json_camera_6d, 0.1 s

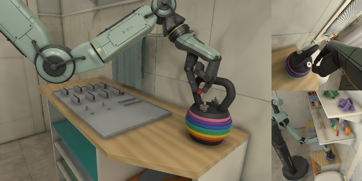R 202 -10 570, 2 96 28, 89 11 -44, 3, tips 19 39 148, 22 68 150, 8 54 76, -13 51 67. Base. Camera 345, 1 -96 -29
{"arm": {"position": [0.202, -0.010, 0.570], "rotation": [0.448, -0.254, 0.857, 0.894, 0.110, -0.435], "gripper": 0.003, "thumb": [0.019, 0.039, 0.148], "index": [0.022, 0.068, 0.150], "middle": [0.008, 0.054, 0.076], "ring": [-0.013, 0.051, 0.067]}, "base": [0.000, 0.000, 0.000]}

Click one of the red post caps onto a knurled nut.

{"arm": {"position": [0.218, 0.009, 0.572], "rotation": [0.494, -0.245, 0.834, 0.869, 0.104, -0.484], "gripper": 0.001, "thumb": [0.022, 0.049, 0.146], "index": [0.024, 0.058, 0.147], "middle": [0.008, 0.054, 0.076], "ring": [-0.013, 0.052, 0.067]}, "base": [0.000, 0.000, 0.000]}
